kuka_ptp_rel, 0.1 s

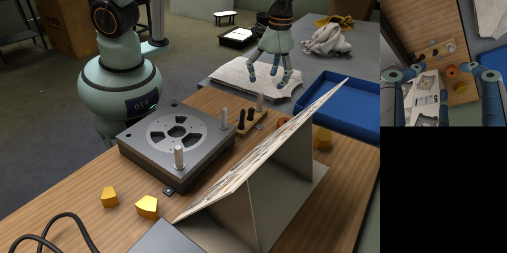R joints -27 24 99 -5 51 -17, 434 221 172, -1 0 -100, 69 72 -1, 74, tips 0 -47 147, 38 22 147, -38 22 147. Torso joints 271. Base. Camera 775 -408 533, -58 52 -62, 68 73 -3

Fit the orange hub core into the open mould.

PTP_REL {A1 0.38, A2 3.17, A3 -2.74, A4 0.44, A5 -0.43, A6 3.20}
GRIP(49.6)
SET_thumb({thumb_x 0.0, thumb_y 10.7, thumb_z -2.0})
SET_index({index_x -11.4, index_y -6.5, index_z -3.0})
SET_middle({middle_x 11.4, middle_y -6.5, middle_z -3.0})
